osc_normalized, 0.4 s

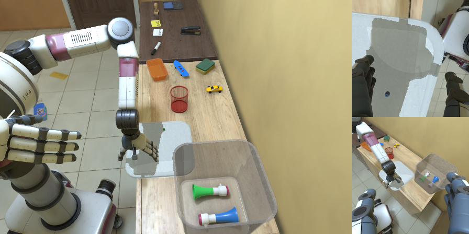R 398 -110 516, 47 64 -61, 87 -47 17, 126, tips 0 -75 145, 23 74 147, 0 74 147, -23 74 147. L 437 165 27, 4 0 -100, -96 -28 -4, 126, tips 0 76 145, 23 -74 146, 0 -75 147, -23 -75 146. Camera 711 -366 903, -14 66 -74, 98 20 -1

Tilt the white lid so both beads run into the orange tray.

[0.000, 0.000, 0.000, 0.000, 0.000, 0.000, -1.00, 0.000, 0.000, 0.000, 0.000, 0.000, 0.000, 0.000, 0.000, 0.000, 0.000, 0.000, 0.000, -0.060, -0.016, 0.001, 0.000, 0.000, 0.000, -1.00, 0.000, 0.000, 0.000, 0.000, 0.000, 0.000, 0.000, 0.006, 0.000, 0.000, 0.011, 0.003]
